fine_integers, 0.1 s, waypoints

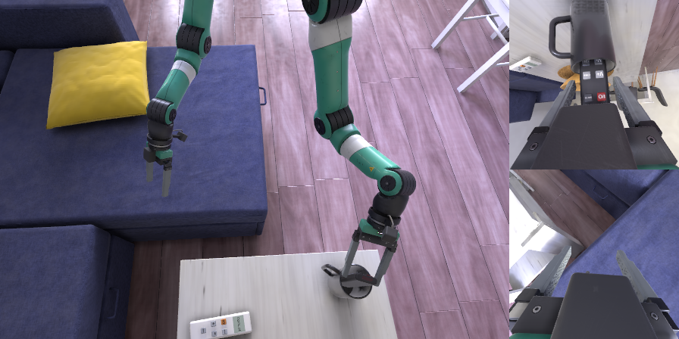R 498 83 54, 53 30 -79, 9 -95 -30, 80. L 261 661 165, 66 42 -62, -54 84 0, 65. Base. Camera 499 507 904, -29 -28 -92, -74 67 3
49808,8333,5406,-27074,-32,-7977,8000,26144,66107,16478,-6325,21639,3082,6532,0,0,0

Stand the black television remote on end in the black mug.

49812,8332,5423,-27074,-33,-7978,8000,26155,66099,16607,-6322,21623,3098,6370,-8,10,-11
